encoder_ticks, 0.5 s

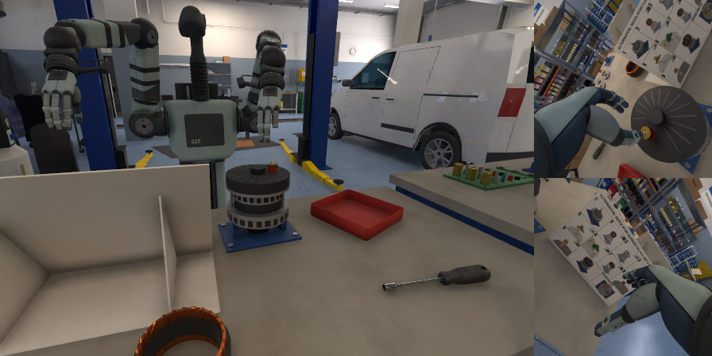R joints 170 -11 -46 107 -47 -31 -1, 457 -327 300, 0 0 -100, 100 0 0, 81, tips 13 -10 103, 18 89 104, 3 90 105, -11 90 102. L joints 160 5 19 92 7 -32 -15, 560 100 268, 0 0 -100, -93 36 0, 44, tips 13 -11 105, 20 -67 105, 5 -67 105, -9 -34 56. Torso joints 620. Base. Camera 1184 -107 384, -89 30 -33, 32 95 1
3981,1919,1522,3269,1518,1695,2032,81,13,-10,103,18,89,104,3,90,105,-11,90,102,3865,2108,2259,3097,2124,1678,1879,44,13,-11,105,20,-67,105,5,-67,105,-9,-34,56,620,0,0,2048

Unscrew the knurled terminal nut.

3982,1918,1522,3270,1518,1695,2031,81,13,-10,103,18,89,104,3,90,105,-11,90,102,3798,2188,2217,3092,1992,1666,1672,25,13,-26,102,19,-57,104,5,-58,103,-9,-34,54,620,0,0,2048
